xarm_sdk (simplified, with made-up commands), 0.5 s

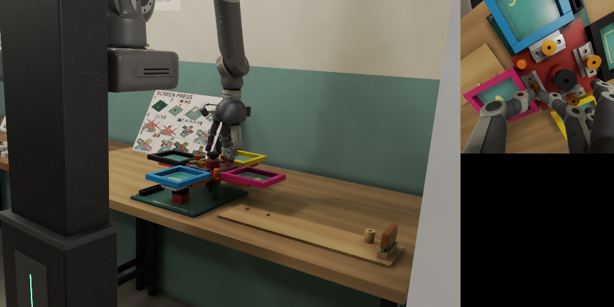R 540 49 940, 0 0 -100, 50 86 0, 3, tips 0 -16 175, 30 106 170, 0 10 177, -30 109 169. Base. Camera -595 -775 1267, 79 57 -22, 59 -80 5
arm.set_servo_cartesian([540.3, 49.2, 940.4, -179.8, 0.2, 149.7])
arm.set_gripper_position(15)
arm.move_thumb(0.0, -15.8, 174.8)
arm.move_index(30.3, 106.0, 170.3)
arm.move_middle(0.0, 10.2, 176.8)
arm.move_ring(-30.3, 109.2, 169.1)
base.move(0.0, 0.0, 0.0)

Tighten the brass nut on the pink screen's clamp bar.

arm.set_servo_cartesian([539.9, 48.0, 938.4, -179.8, 0.3, 85.0])
arm.set_gripper_position(0)
arm.move_thumb(0.0, -7.6, 171.8)
arm.move_index(30.3, 95.2, 175.8)
arm.move_middle(0.0, -3.2, 170.9)
arm.move_ring(-30.3, 97.9, 175.2)
